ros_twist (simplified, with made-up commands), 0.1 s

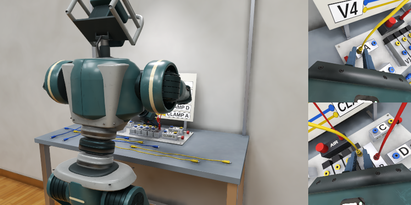R 558 48 71, 68 -24 -70, -34 -94 -1, 19. L 602 316 71, 55 -46 -69, -64 -77 0, 19. Base. Camera -675 -526 462, 89 42 -19, 42 -91 -1

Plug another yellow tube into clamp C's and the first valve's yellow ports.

right_twist: {linear: {x: 0.000, y: 0.000, z: 0.000}, angular: {x: 0.00, y: 0.00, z: 0.00}}
right_gripper: {position: 0.026}
left_twist: {linear: {x: -0.006, y: 0.006, z: 0.006}, angular: {x: 0.00, y: 0.00, z: 0.00}}
left_gripper: {position: 0.025}
cmd_vel: {linear: {x: 0.000, y: 0.000}, angular: {z: 0.00}}
